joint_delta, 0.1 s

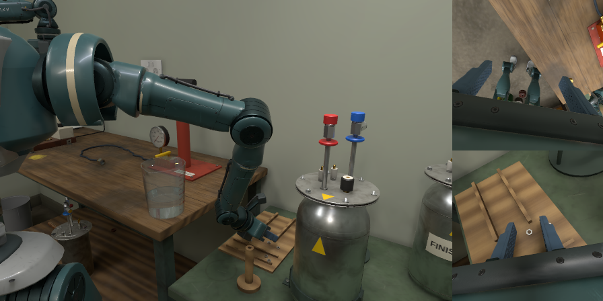R joints -6 78 -60 90 -10 -55 -35, 251 -634 704, 35 -69 -63, -88 -47 1, 39. L joints 118 12 -97 72 -63 98 -120, 484 27 1175, 0 0 -100, 0 -100 0, 110. Torso joints 414. Base. Camera -553 -408 1231, 95 -11 -29, -11 -99 0

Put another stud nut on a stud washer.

R501493500492497502499492
